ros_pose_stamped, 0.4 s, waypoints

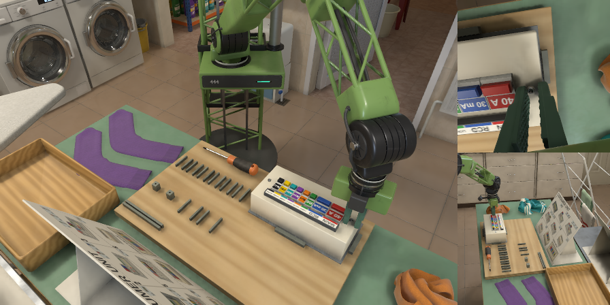R 960 302 92, 0 0 -100, 47 88 0, 14. Base. Camera 1437 62 720, -75 -5 -66, -4 100 -3
pose: {position: {x: 0.9597, y: 0.3024, z: 0.0922}, orientation: {x: 0.244, y: 0.970, z: 0.002, w: 0.002}}
gripper: {position: 0.0137}
base: {forward: 0.0000, left: 0.0000, turn_left: 0.000}

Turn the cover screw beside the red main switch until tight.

pose: {position: {x: 0.9602, y: 0.3051, z: 0.0922}, orientation: {x: -0.082, y: 0.997, z: 0.002, w: 0.001}}
